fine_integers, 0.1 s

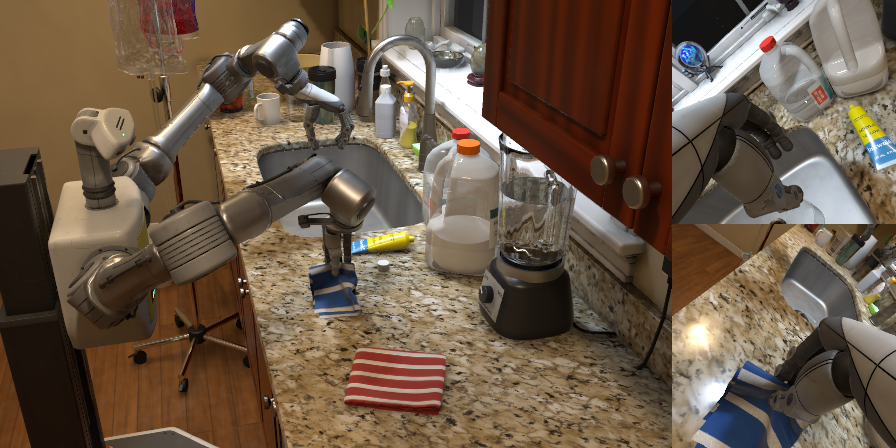R 506 -205 980, 0 1 -100, 7 100 1, 1, tips 17 41 135, 25 58 136, 6 57 135, -11 52 132. L 563 101 1133, 2 0 -100, -100 6 -2, 40, tips 14 -23 134, 25 -79 135, 6 -79 135, -11 -79 131. Camera 236 -1498 1730, 19 88 -44, 97 -22 -3
50607,-20450,98039,-1154,-31343,-163,55,1685,4055,13462,2489,5766,13561,600,5693,13499,-1091,5179,13168,56298,10111,113265,-21474,22772,-208,4049,1397,-2252,13402,2507,-7923,13491,624,-7920,13504,-1118,-7919,13128

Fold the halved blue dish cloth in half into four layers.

50632,-17617,96501,-1176,-31367,-245,0,1703,4225,13389,2464,5610,13516,596,5578,13466,-1091,5240,13160,56284,10095,113271,-21473,22773,-206,4073,1406,-2203,13349,2440,-7996,13508,690,-7896,13458,-1111,-7864,13177
